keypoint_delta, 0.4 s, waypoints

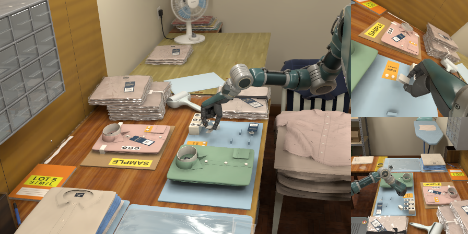R 82 738 1453, -7 99 -14, -90 0 44, 5, tips 15 33 124, 16 61 126, 7 45 63, -10 41 57, -21 41 51. Base. Camera 796, -3 43 90, 100 7 0

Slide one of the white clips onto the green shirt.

R445523451497495480504495469t501511497i501490497m500500500r500500500l500501499 B500500500
